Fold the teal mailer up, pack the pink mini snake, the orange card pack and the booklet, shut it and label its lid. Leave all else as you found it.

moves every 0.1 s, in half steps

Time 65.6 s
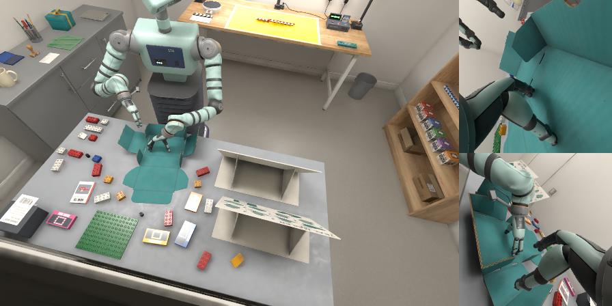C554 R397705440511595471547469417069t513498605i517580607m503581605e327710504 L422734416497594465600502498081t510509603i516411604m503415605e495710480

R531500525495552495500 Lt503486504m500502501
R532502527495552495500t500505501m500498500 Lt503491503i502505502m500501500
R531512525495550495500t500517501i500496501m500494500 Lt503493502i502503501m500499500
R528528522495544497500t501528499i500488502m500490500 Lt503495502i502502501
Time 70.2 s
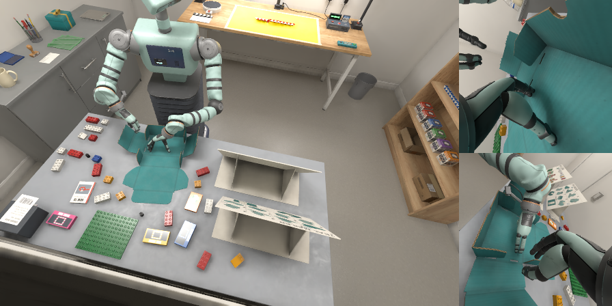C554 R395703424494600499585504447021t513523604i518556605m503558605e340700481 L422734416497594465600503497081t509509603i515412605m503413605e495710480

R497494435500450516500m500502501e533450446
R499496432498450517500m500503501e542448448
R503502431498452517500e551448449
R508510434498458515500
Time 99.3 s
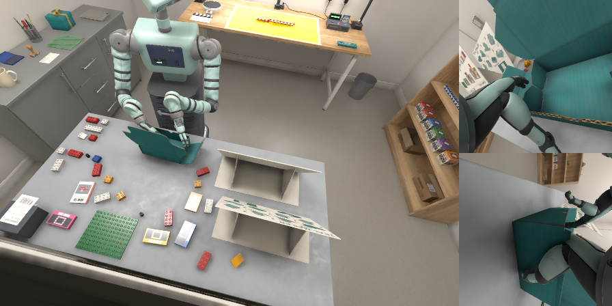C554 R409732425490576436599505490036t512515604i515566604m504560604e352722508 L451723430502600498453502588081t513532588i518390590m504389591e488719492

Rt502512498i502489500
R500530494
hold
Rt502511499i502489500
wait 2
R503518497490502503500t503520496i502483498m500497499
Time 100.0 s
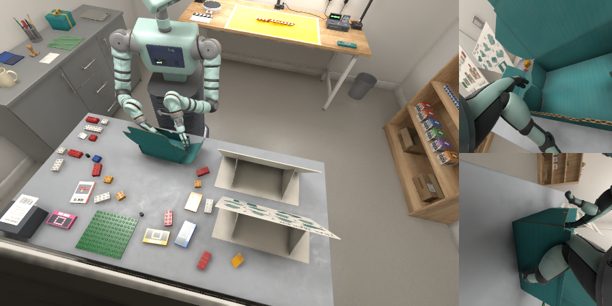C554 R409732425490576436599505490037t512514604i515567604m504560604e352722507 L451723430502600498453502588081t513532588i518390590m504389591e488719492

R504506499491502496500t504529492i502477496m500494499
R504500499t504530491m500494498
R504496501
R502494501m500494498
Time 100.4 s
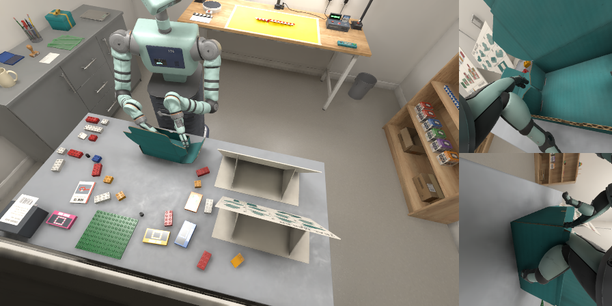C554 R410731425491576435599502489034t512515604i518565604m504559604e352723508 L451723429501600498453502588081t513532588i518390590m504389591e487719492

R501492502t503528492
R501492504t503525493i499481497m500495499
R501496504496500501500t503523494i499483498m500496499
R501498502t502516497i500488499m500498500
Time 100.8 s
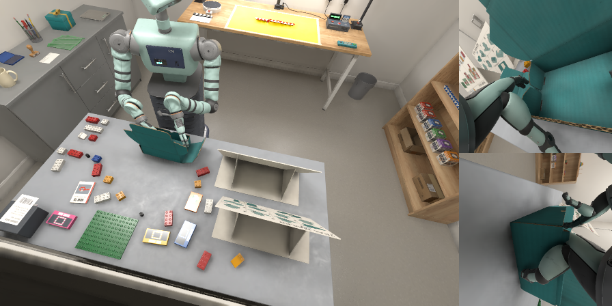C554 R410730425491574433599502489035t512515604i517565604m504559604e352723509 L451723429501600498453502588081t513532588i518390590m504389591e487719492

Rt502512498i500490500m499500500
Rt502511498
Rt501512498
Rt501516497i500485498m500497499
Rt501519496i500483498m500496499
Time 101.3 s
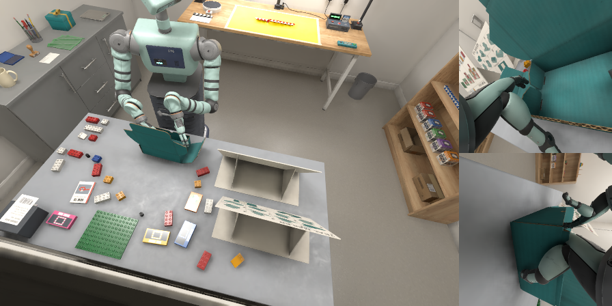C554 R410730425491574433599502489036t512514604i517566604m504560604e352723509 L451723429501600498453502588081t513532588i518390590m504389591e487719492

hold
Rt502523495i500482498m500495499
Rt503526493i500480496m500494498
R501498504t503529491i500477495m500493498
Rt503529491i500478496
Rt502522495i500484498m500496499
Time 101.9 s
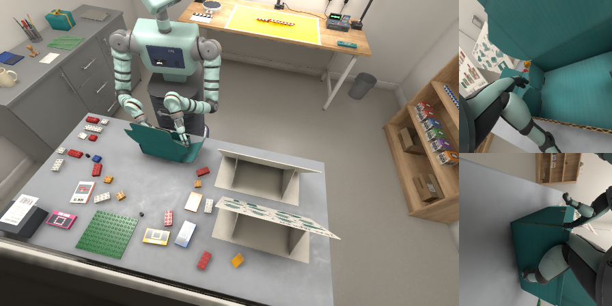C554 R410730425491574433599502489034t512515604i517565604m504559604e352723509 L451723429501600498453502588081t513532588i518390590m504389591e487719492

Rt502518496i500488499m500497499
Rt502516497m500498500
R498496501499500498500t502520496i500485499m500497500
R496492501499500496500t503524494i500482498m500495499
R496492501497500497500t503523494
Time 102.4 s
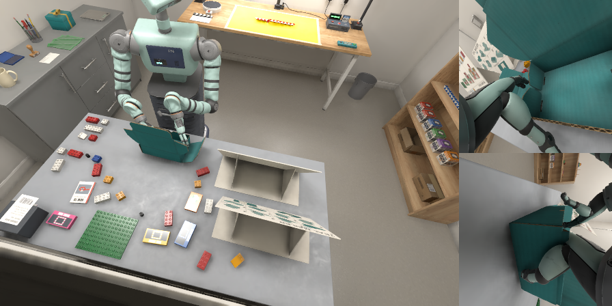C554 R409730425492574433599500489036t512515604i518566604m504560604e352723510 L451723429501600498453502588081t513532588i518390590m504389591e487719492

Rt503519496i499485498m500496499
Rt503523494i499483497m500495498
Rt504526493i499480497m500494498
Rt504530491i500479496m500493498
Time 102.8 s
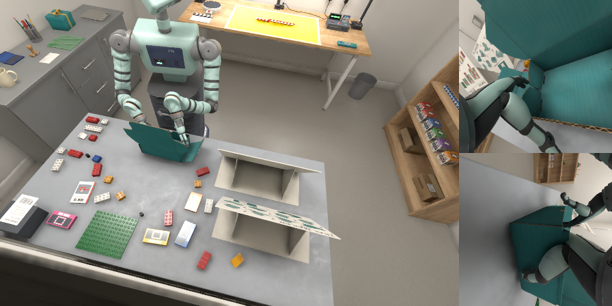C554 R409730425492573432599500489035t512515604i517565604m504559604e351723510 L451723429501600498453502588081t513532588i518390590m504389591e487719492

hold
hold
Rt504526493i499482497m499494499
Rt504519496i499487499m499497499
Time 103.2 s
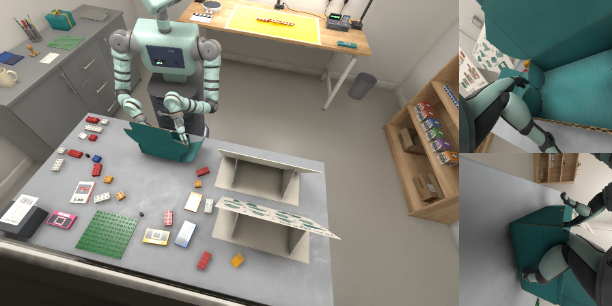C554 R409730425492573432599500489034t512515604i518565604m504560604e351723510 L451723429501600498453502588081t513532588i518390590m504389591e487719492

hold
Rt504523494i499484498m500495498
R501502502500500500500i499482497
R502508501501500502500t503521495i499484498m500496499
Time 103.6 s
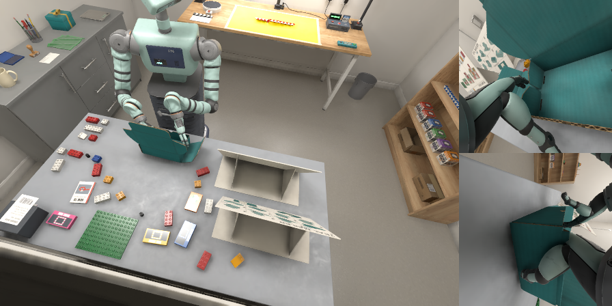C554 R409730425492573432599501489035t512515604i517565604m504559603e351723510 L451723429501600498453502588081t513532588i518390590m504389591e487719492

R502512501501500504500t503518497i500486499m500497500
R502514501499500504500t503516497i500488499m500498500
R502516499497500505500t503514497i500488499
R501518498498500507500t501514498i501488499m500499500
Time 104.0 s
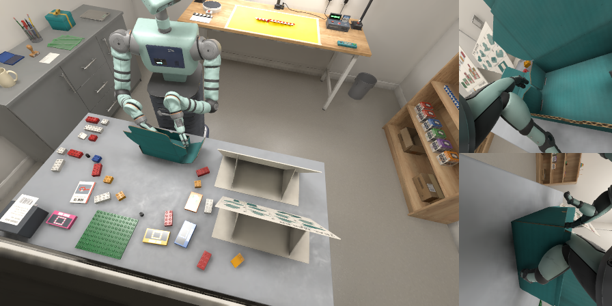C554 R409731424491575434599503490036t514515604i517566604m504560604e352723509 L451723430501600498453502588081t513532588i518390590m504389591e488719492

R501518498t500513498i501489499
R501520498t500512498
hold
Ri501490500
R501520498
